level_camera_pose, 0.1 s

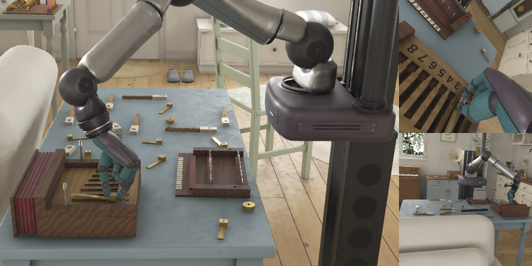R -168 579 1132, -21 96 -16, 97 22 5, 2, tips 16 35 124, 16 59 125, 7 45 62, -11 43 56, -22 42 51. Base. Camera 1431, 1 36 93, 100 -2 0
R458645533479596484597522505002t500500500i500500500m500500500r500500500l500500500 B500500500

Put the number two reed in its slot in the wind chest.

R459645534479597486597522506000t501512496i502490496
